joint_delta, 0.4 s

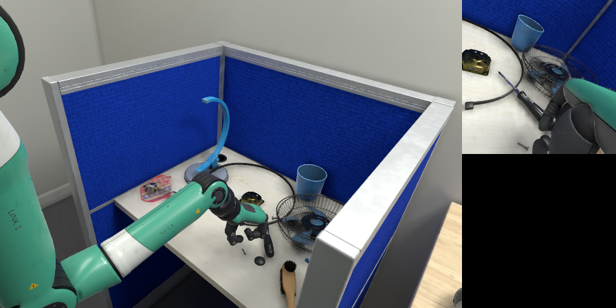R joints -38 -8 110 -13 -68 22, 471 274 57, 0 0 -100, 96 29 0, 6, tips 24 39 134, 27 77 135, 8 54 93. Camera 340 -354 751, 10 84 -53, 100 -8 6

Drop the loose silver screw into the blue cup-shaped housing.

R497499470498531505501t500500500i500500500m500500500
